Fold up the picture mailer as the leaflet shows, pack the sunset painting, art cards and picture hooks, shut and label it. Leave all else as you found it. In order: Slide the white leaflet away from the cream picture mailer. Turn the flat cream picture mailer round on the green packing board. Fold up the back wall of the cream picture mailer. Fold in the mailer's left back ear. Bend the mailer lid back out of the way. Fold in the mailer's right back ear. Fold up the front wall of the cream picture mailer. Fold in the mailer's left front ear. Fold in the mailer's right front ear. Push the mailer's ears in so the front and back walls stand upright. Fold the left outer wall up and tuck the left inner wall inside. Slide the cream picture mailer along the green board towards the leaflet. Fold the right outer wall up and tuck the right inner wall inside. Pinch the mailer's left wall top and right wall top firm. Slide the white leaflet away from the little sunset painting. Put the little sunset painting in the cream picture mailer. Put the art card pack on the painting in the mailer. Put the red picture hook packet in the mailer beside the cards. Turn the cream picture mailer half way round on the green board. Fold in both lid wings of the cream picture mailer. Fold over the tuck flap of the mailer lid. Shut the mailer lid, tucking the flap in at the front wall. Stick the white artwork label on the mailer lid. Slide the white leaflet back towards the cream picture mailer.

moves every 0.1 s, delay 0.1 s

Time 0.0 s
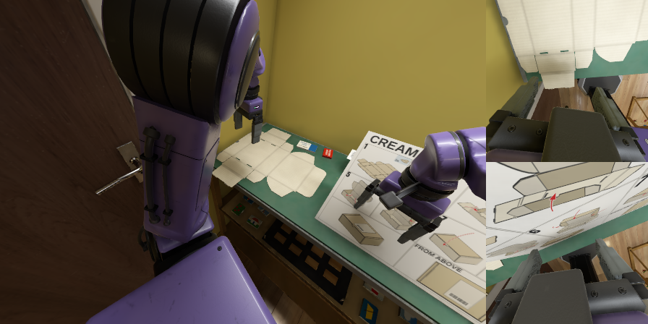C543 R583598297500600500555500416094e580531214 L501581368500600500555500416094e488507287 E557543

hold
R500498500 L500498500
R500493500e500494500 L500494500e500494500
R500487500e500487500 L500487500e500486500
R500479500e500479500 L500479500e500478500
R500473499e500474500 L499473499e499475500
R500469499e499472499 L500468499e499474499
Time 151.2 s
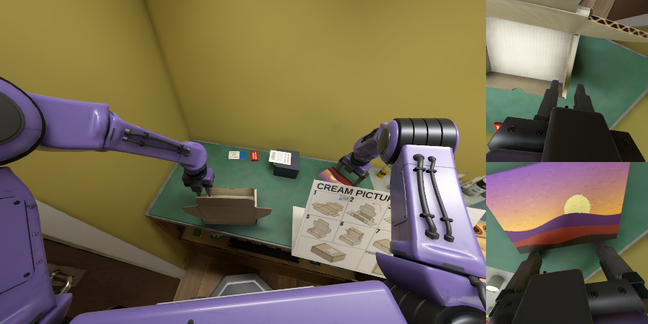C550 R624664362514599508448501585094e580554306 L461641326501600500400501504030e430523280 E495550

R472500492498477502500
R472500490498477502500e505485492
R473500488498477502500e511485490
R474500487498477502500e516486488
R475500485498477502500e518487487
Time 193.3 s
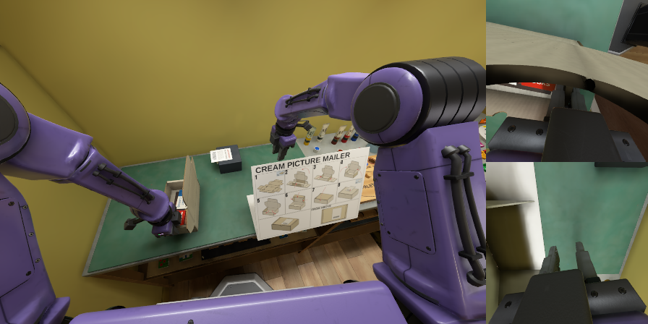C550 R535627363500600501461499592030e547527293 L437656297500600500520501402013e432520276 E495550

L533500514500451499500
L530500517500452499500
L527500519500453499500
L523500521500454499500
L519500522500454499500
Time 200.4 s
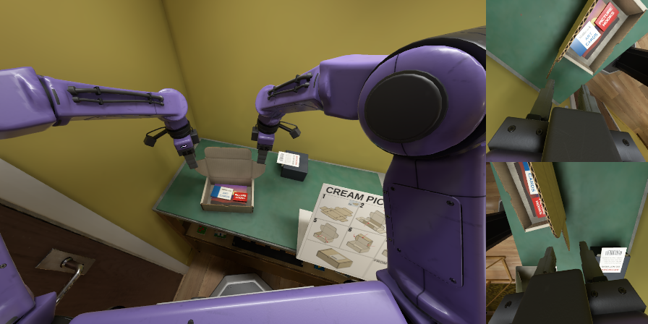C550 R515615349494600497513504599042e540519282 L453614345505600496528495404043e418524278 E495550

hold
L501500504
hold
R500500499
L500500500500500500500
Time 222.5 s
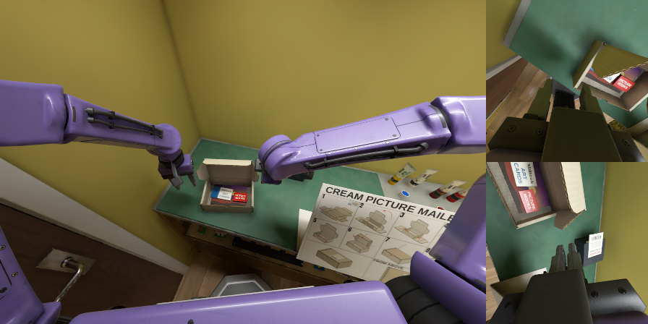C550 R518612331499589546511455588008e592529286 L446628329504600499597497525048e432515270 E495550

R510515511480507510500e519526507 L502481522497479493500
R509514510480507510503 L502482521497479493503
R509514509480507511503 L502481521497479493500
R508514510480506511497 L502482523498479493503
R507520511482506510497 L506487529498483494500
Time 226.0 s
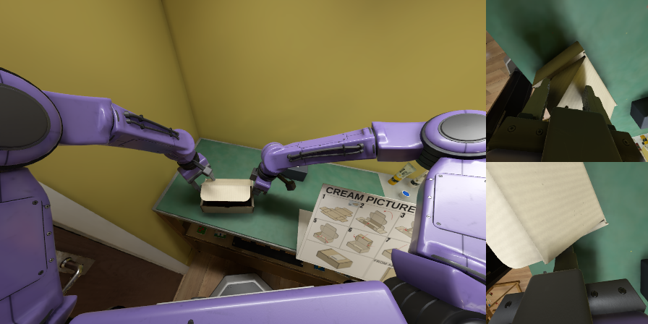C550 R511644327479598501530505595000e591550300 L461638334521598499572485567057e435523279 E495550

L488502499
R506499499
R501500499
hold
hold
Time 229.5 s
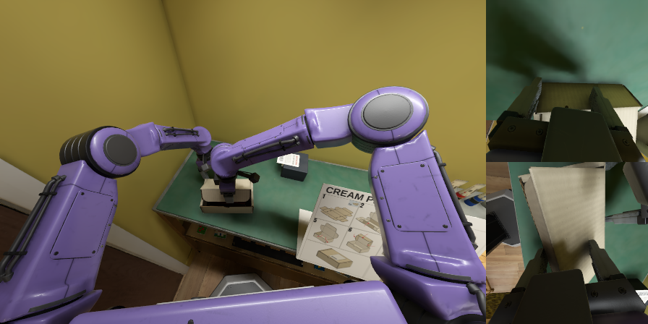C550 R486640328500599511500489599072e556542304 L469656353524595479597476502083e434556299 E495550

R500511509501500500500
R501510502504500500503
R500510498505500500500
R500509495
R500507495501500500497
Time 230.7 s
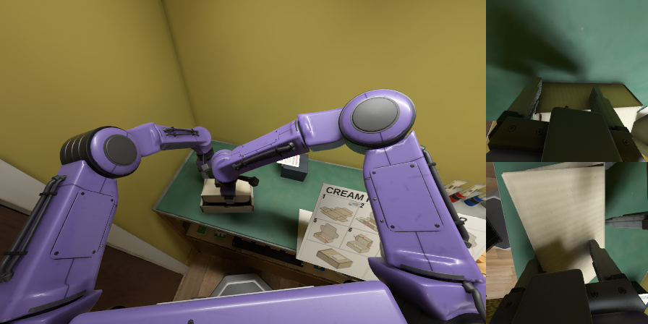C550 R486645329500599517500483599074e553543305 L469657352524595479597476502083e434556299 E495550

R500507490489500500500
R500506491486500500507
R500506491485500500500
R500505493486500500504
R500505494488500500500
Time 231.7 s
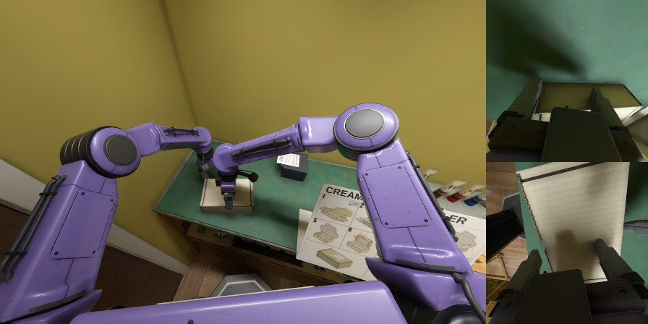C550 R486648326500600493500507600094e555552308 L469656353524595479597476502083e434556299 E495550

hold
hold
R500492498e505500500 L499495504
R501482498 L498487508
R502475502500502499500 L493469510
R505477509503504498500 L488455507
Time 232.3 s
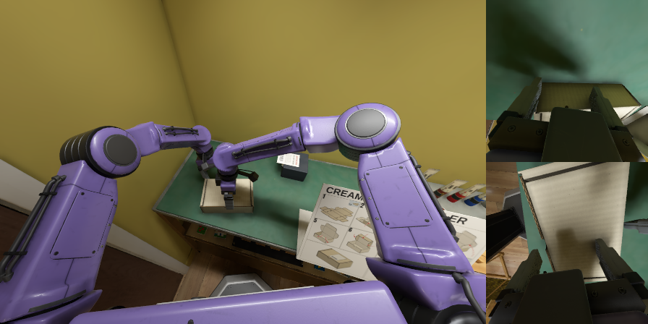C550 R486646326500600492500508600094e556551308 L469655353524595479597476502083e434556298 E495550

R511485526510509494500 L480457500502500502500
R519494544517515489491e485485493 L474470491503500504491
R527501558523520485500e476488493 L464479484506500507500
R533503565527523483488e469491492 L455480479507500509482
R538503565529524482500e463494491 L449477476509500510500
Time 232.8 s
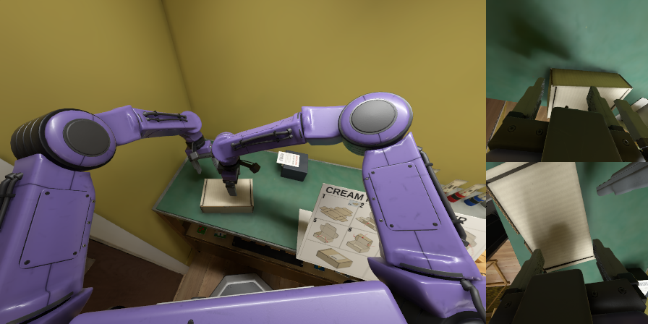C550 R492640339511599508516490598085e553545305 L460640353520597483598480502074e429543294 E495550

R542501562531525481491e459500491 L448476474509500511482
R544499555532526480500e456507492 L448476474509500511500
R544497549533526480490e460518496 L452478476508500511483
R543497540533526480500e470528501 L464484483506500508500
R541498532533526480490e479540506 L477490489503500506496
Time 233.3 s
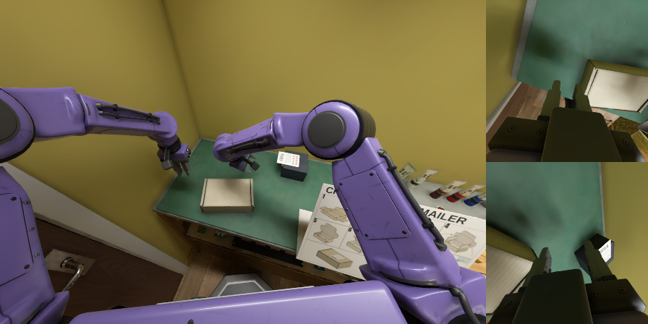C550 R510641364546580538539443572057e536546302 L438630343505600497600495500021e424524279 E495550

R539500522532526480500e482549508 L489496495501500503500
R537501514531526480490e487554507
R535505507527522483500e495552507
R534509503522517486495e504547507
R528510502514510491500e506532505
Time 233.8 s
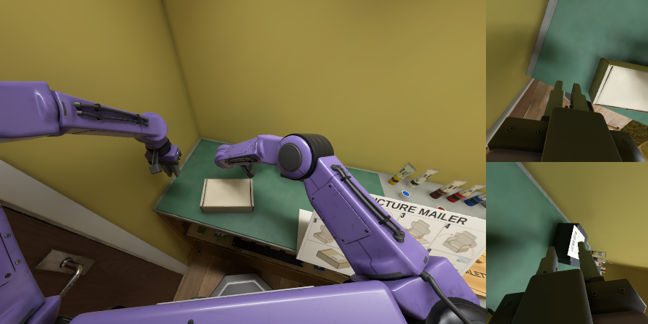C550 R526641374581542541536409522037e529566305 L432628339500600500600500500017e424520274 E495550

R520508501e507517504
R510504501e505505502
Re502501501
R500501500
hold
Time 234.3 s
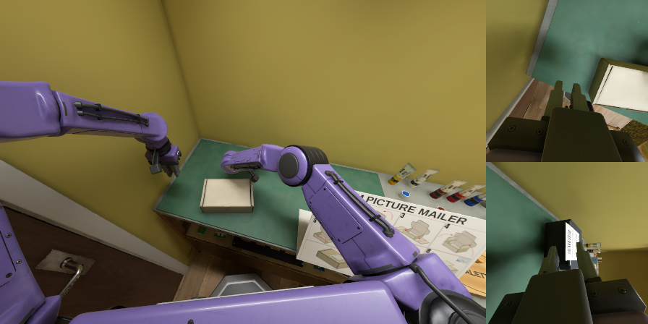C550 R534644374587531538530405507032e532574307 L432628339500600500600500500017e424520275 E495550

hold
hold
hold
R509502501
R518503503500499500500
R524504505
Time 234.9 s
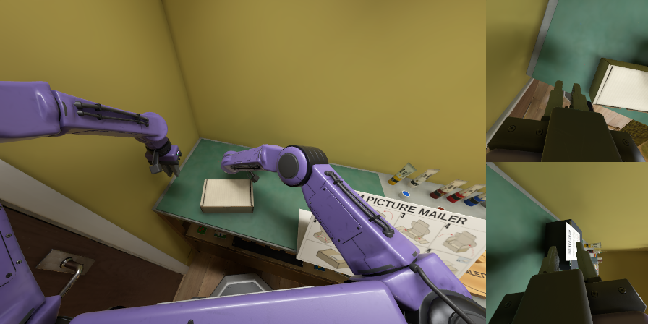C550 R535644375587531538530405508032e532574307 L432628339500600500600500500017e424520275 E495550

R522503505500499500497
R514501503
R506498501500500500468
hold
R500498500
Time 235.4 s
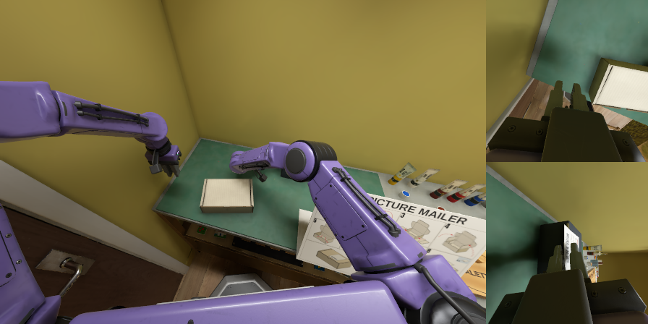C550 R542645376587531539530405508003e536572308 L432628339500600500600500500017e423520275 E495550

hold
hold
hold
hold
R499498501
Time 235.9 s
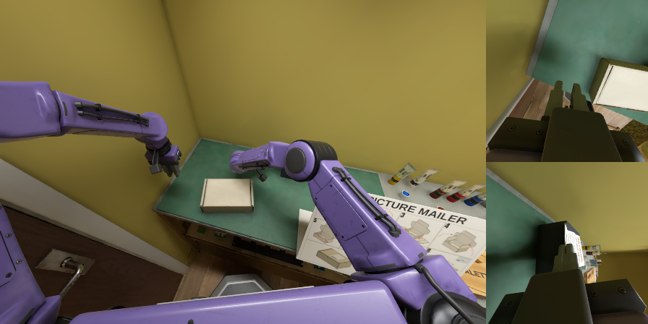C550 R543644376587530539529405507000e536571308 L432628340500600500600500500017e424520275 E495550

R499493501
R497485501
R496478501e503483499
R493469501499500498500e501482498
R492465502499499497500e499482498
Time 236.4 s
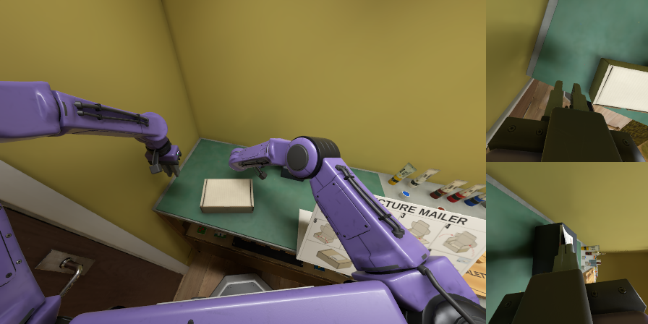C550 R542640376587531539530405508000e536568308 L432628339500600500600500500017e424520274 E495550

R489472503500495497500e500482497
R488484505501489499500
R485492506502480500500
R480494507502473501500
R475494505503469501500e511471495
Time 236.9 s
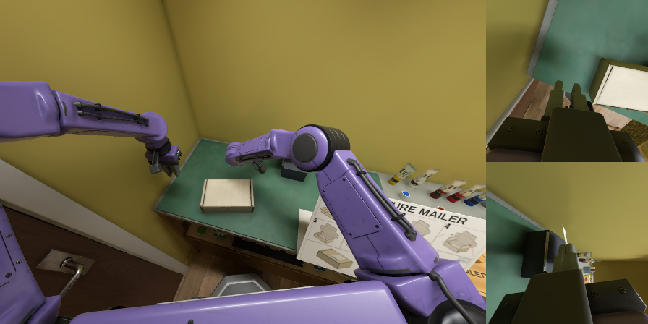C550 R537630378582528549527404511000e537559307 L432628339500600500600500500017e424520275 E495550

R470495501503467501500e511474495
R467496496503467501500e510475494
R465496491503467501500e508476493
R463496486503467502500e507477492
R462497480503467502500e507480492
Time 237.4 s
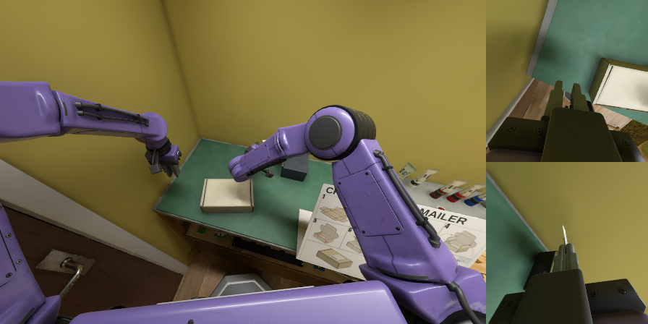C550 R524628378549526583521404518000e541548304 L432628339500600500600500500017e424520275 E495550

R462498473503467502500e506481492
R463499467503466501500e505484493
R464501460503466501500e504487494
R465502454503467501500
R467503447503467502500
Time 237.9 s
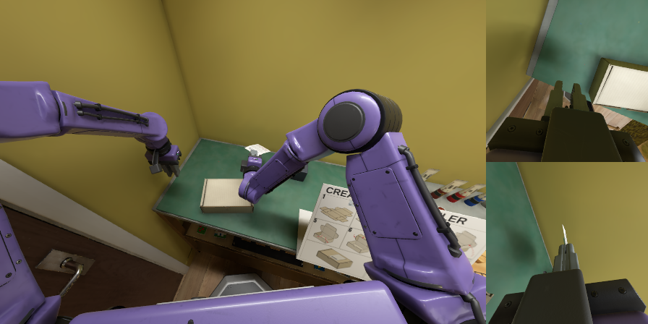C550 R508627366502523597513403523000e543540301 L432628339500600500600500500017e424520275 E495550

R470503442503467502500
R473504437503468501500
R477505435503470501500
R479509439503473501500
R481512447503478502500
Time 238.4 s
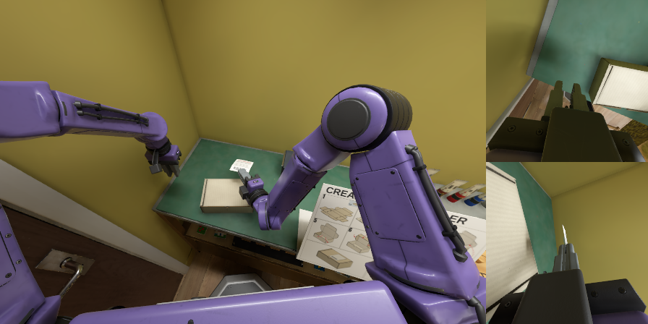C550 R495628341456519588503403523000e543538300 L432628339500600500600500500017e424520275 E495550

R485512465502486501500
R490510481501492501500
R495506493
hold
hold
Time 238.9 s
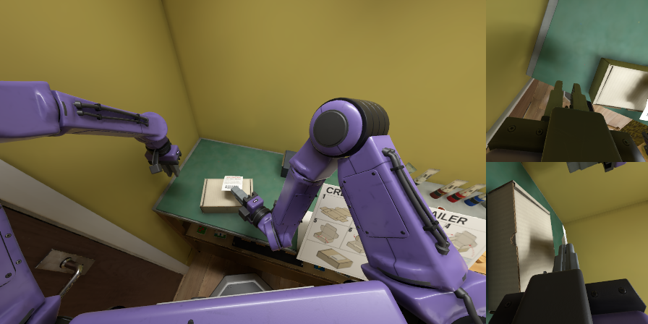C550 R489633326438516577500402521000e541544303 L432628339500600500600500500017e424520275 E495550

hold
R500510497500499500500 L514502500
R501519495500497500500 L529504501
R501522495 L546507502
R502518497 L555508502
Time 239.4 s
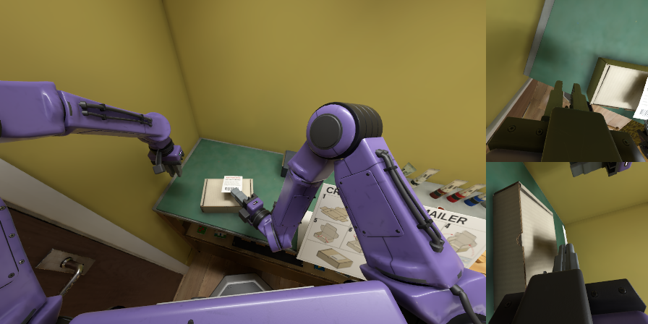C550 R489636325437516576500402521000e541547304 L436628340500600500600500500017e426520276 E495550

R501514498 L561509502
R500513497 L561509501
R500512496 L561509501
R500511496 L561509501
L562509502
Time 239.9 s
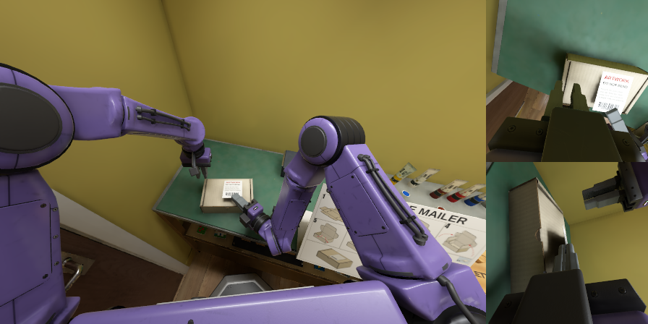C550 R489643324436516575500402521000e540555307 L461632340499600500600501500017e441523279 E495550

R500503499 L561511501e527517510
L552517500e516520514
L540524499e507523518
L523526499e499521517
L510523500e495518514
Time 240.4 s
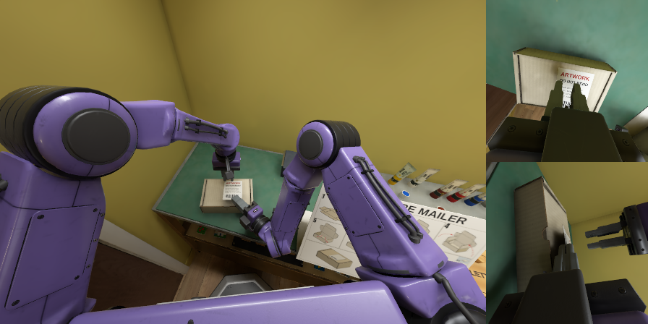C550 R489645323436516575500402521000e539557307 L485638341499600500600501500017e452531284 E495550

L502520500e495514510
L500519500
L500518499
L500516500
L500511500
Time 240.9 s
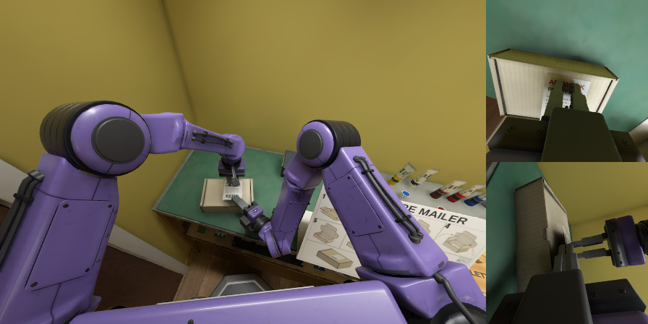C550 R489644323436516575500402521000e540557307 L488648341500600500600500500017e451537289 E495550

hold
R500499500
R500498500500500499512
hold
hold
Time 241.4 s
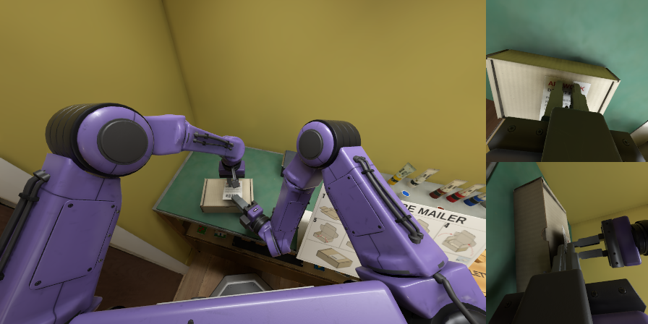C550 R489644324436516575500402521012e540557308 L488648341500600501600500500017e451538290 E495550

R500500502
R501500501
R506499492
R514499484e507505503
R526500482e504505502
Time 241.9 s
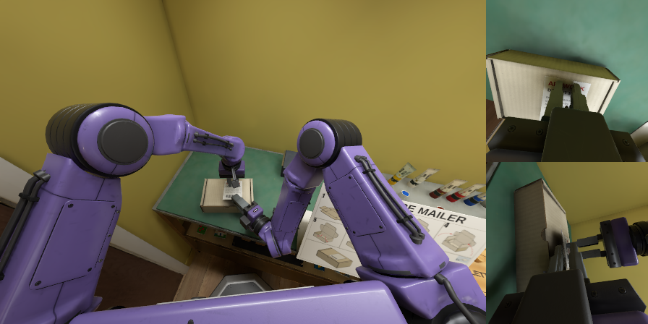C550 R490643322436516575499402520012e540556308 L488648341500600501600500500017e452538290 E495550

R533501486e500502501
R526501493e499501500
Re499501500
hold
hold
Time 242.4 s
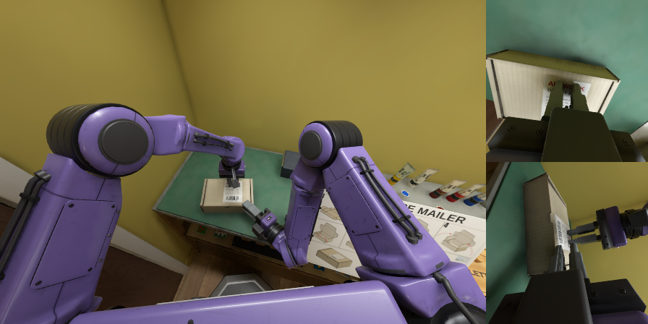C550 R500644316436517575499402521012e541558308 L488649342500600501600500500017e452538290 E495550

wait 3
R501501503
R501501504
hold
R500501504
hold
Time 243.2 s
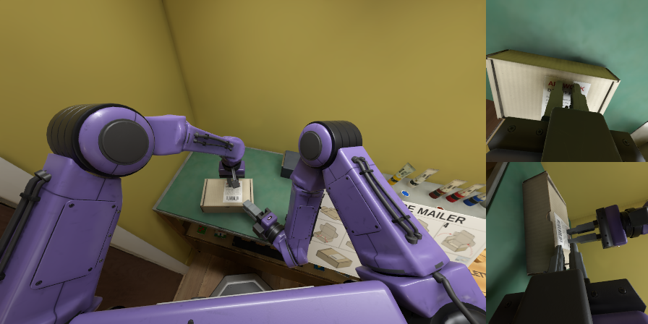C550 R500644317436516575499402520012e541558308 L488649341500600501600500500017e452538290 E495550

hold
hold
R505497511500504499500 L500501495
R511493522501509498504 L500495489
R520487536501515496500 L500495478
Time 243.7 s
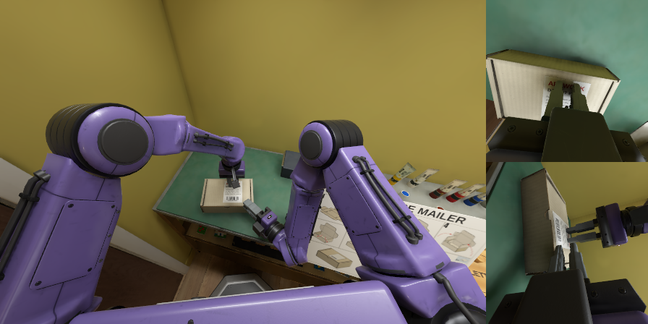C550 R501643318438517577499402520015e541557308 L488649340500600501600500500017e452538290 E495550

R526481542501519495504 L499498473
R530477545499522495500 L499506477
R532474545498523496504 L499510487
R534473545497524497500 L500503492
R536471543497524497504e509459477 L500494489
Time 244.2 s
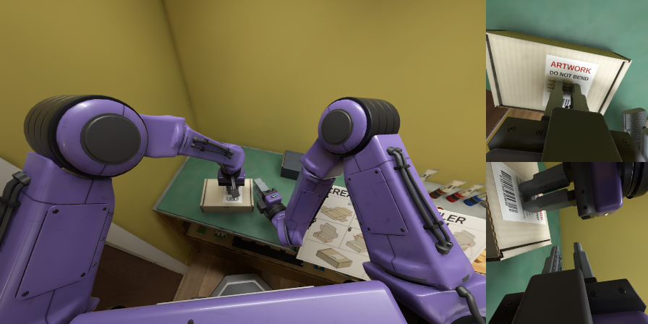C550 R513635337464520591499402521024e545544304 L488649333500600501600500500017e452534287 E495550

R537469540496524497500e509459474 L500494480
R538467536496523496504 L500497475
R539467532495523496500 L500506478e500496497
R541469530495523495504 L500510488e499503503
R541473528494522494500 L500503497e496502502
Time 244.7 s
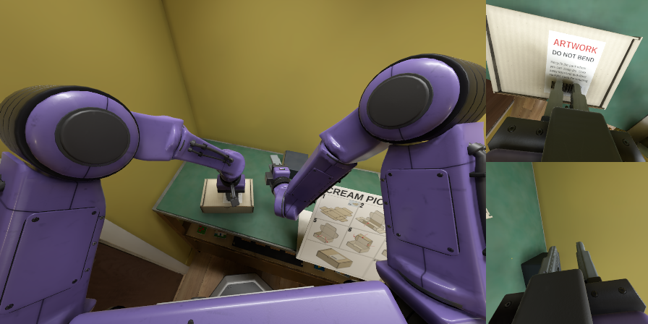C550 R529621354499527596502404527036e550527294 L488649324500600500600500500017e453529283 E495550

R542475526494522493504 L500493501500500500535
R542479521493521492500
R542480516493521490504 L500497500
R540482511493520489500 L500506499
R539484509493519488500 L500510501
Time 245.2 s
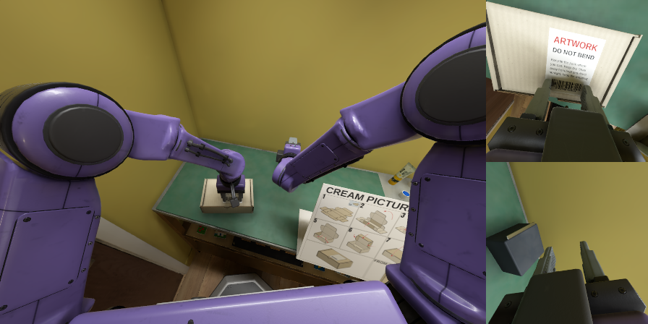C550 R547611363532534588501407536044e552517284 L488647324500600500600500500052e452529283 E495550

R538486507492519488500e494497496 L500503506
R537487505491519488500e496499499 L500493512
R535488502490519489500e497501501 L500493521
R533488499490518489500e497502502 L500498525
R530487496489517489500 L499507520
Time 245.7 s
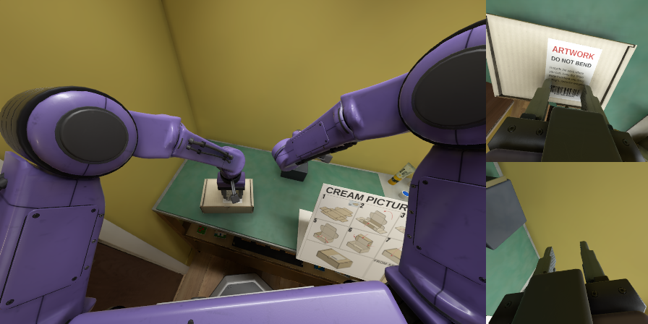C550 R564605365561537570497412548044e549516281 L488647328500600500600500500052e451530284 E495550

R528486494488517489500 L499511511
R527486492487517490500 L500502507
R525486490487517490500 L500494512500500500500
R522487491486517492500 L500494522
R519487490485517493500e502505507 L500499527
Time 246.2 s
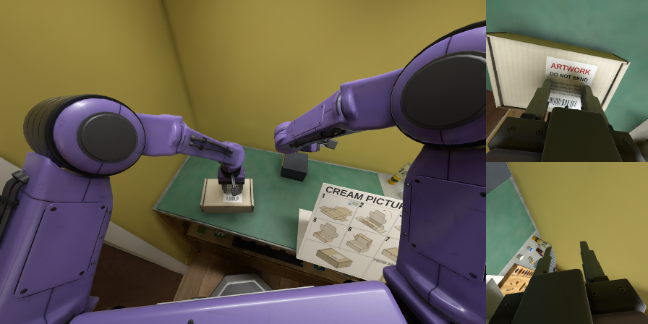C550 R576598362582536545498423564044e549517283 L488648334500600500600500500052e451534287 E495550

R517485487484517494500e504505507 L500507520
R514485485483516495500 L500509509
R512484484483516497500 L501493502
R510485485482515499500 L499478500
R508486487482515502500 L493470501
